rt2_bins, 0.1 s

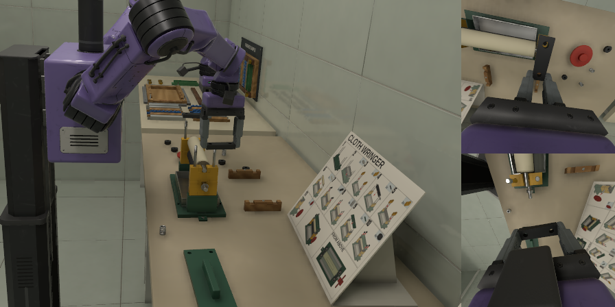R 371 -154 243, 0 -1 -100, 99 12 0, 75. L 387 184 230, -1 0 -100, 2 100 0, 23. Base. Camera 146 -1285 605, 21 92 -32, 98 -19 8

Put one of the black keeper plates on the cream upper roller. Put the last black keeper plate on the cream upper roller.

0 125 141 126 128 128 124 79 128 128 127 128 128 130 255 128 128 128
